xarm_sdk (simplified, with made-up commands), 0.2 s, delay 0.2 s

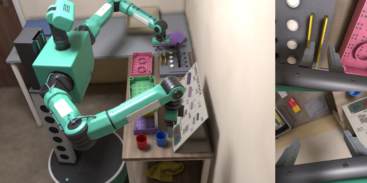R 636 -395 339, -1 0 -100, 6 100 -1, 88. L 512 461 90, 0 0 -100, -99 -13 0, 26. Base. Camera 677 -1195 1269, -15 72 -67, 99 15 -7
right.set_servo_cartesian([635.8, -394.7, 339.2, -179.7, -0.3, 176.4])
right.set_gripper_position(680)
left.set_servo_cartesian([512.4, 461.4, 89.6, -179.9, -0.2, -82.6])
left.set_gripper_position(197)
base.move(0.0, 0.0, 0.0)

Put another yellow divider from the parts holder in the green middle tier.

right.set_servo_cartesian([635.8, -394.5, 339.2, -179.7, -0.3, 176.4])
left.set_servo_cartesian([510.3, 460.6, 61.1, -180.0, -0.2, -82.6])
base.move(0.2, 0.0, 0.0)
